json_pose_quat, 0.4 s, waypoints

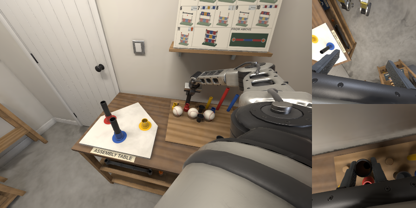R 412 -704 128, 30 -40 -87, -80 -60 0, 33. L 292 177 570, 0 0 -100, 0 100 0, 110. Base. Head -43 40. Camera 102 -58 586, 56 -52 -64, -68 -73 0
{"right": {"position": [0.412, -0.704, 0.128], "rotation": [0.117, 0.863, -0.434, 0.231], "gripper": 0.033}, "left": {"position": [0.292, 0.177, 0.570], "rotation": [0.000, 0.001, -1.000, 0.000], "gripper": 0.110}, "base": [0.000, 0.000, 0.000], "head": [-0.751, 0.699]}

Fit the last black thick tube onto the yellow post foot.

{"right": {"position": [0.412, -0.704, 0.169], "rotation": [0.116, 0.863, -0.434, 0.231], "gripper": 0.023}, "head": [-0.749, 0.699]}
